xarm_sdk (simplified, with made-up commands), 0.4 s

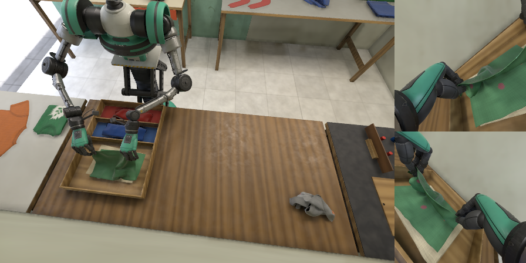R 611 -85 104, 31 18 -93, 87 35 35, 0, tips 14 44 124, 21 51 126, 2 47 125, -12 47 122, -27 49 109. L 619 115 103, 36 5 -93, -93 5 -36, 0, tips 17 -41 125, 21 -50 125, 5 -46 125, -12 -47 122, -27 -48 110. Base. Camera 892 485 962, -48 -5 -88, -11 99 1
right.set_servo_cartesian([611.3, -84.5, 103.6, 159.2, -2.8, 113.3])
right.set_gripper_position(0)
right.move_thumb(14.2, 44.3, 123.9)
right.move_index(21.3, 51.4, 126.0)
right.move_middle(2.3, 47.1, 124.5)
right.move_ring(-12.5, 47.0, 121.6)
right.move_little(-27.2, 49.0, 109.3)
left.set_servo_cartesian([619.4, 114.6, 103.0, -159.0, 3.5, -91.8])
left.set_gripper_position(0)
left.move_thumb(17.1, -40.6, 124.8)
left.move_index(21.3, -49.8, 125.5)
left.move_middle(5.4, -46.0, 124.5)
left.move_ring(-12.2, -46.8, 122.0)
left.move_little(-27.1, -48.5, 109.5)
base.move(0.0, 0.0, 0.0)

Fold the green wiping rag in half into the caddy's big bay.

right.set_servo_cartesian([652.1, -85.4, 141.9, 156.0, -4.1, 115.3])
right.move_thumb(19.3, 74.7, 107.3)
right.move_index(19.0, 30.2, 116.6)
right.move_middle(4.7, 39.0, 120.0)
right.move_ring(-12.5, 47.5, 121.6)
right.move_little(-27.0, 49.6, 109.3)
left.set_servo_cartesian([660.1, 116.8, 140.3, -155.6, 6.0, -83.6])
left.move_thumb(19.2, -73.4, 107.4)
left.move_index(18.9, -30.5, 116.2)
left.move_middle(4.9, -38.0, 120.1)
left.move_ring(-12.2, -46.7, 122.0)
base.move(0.0, 0.2, 0.0)
